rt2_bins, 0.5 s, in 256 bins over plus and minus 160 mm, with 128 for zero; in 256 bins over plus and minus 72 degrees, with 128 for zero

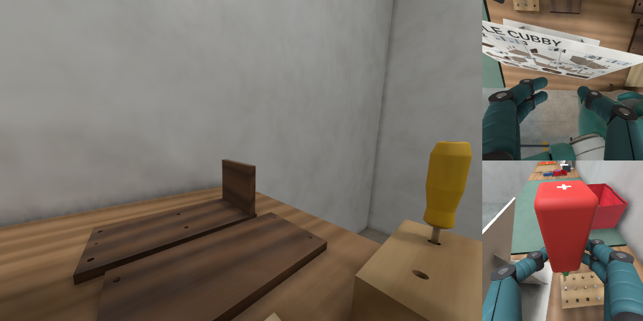R 452 449 228, 4 88 -47, 100 -5 1, 35, tips 0 -24 144, 12 28 147, -12 28 147. L 267 304 322, -1 -2 -100, 0 -100 2, 43, tips 0 30 145, 12 -30 147, -12 -30 147. Base. Camera 174 -52 200, 82 -56 -14, -57 -83 0

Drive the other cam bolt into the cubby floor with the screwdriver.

0 127 117 112 131 126 128 215 128 128 128 128 128 128 128 128 128 128 128 128 128 128 128 167 128 128 128 128 128 128 128 128 128 128 128 128
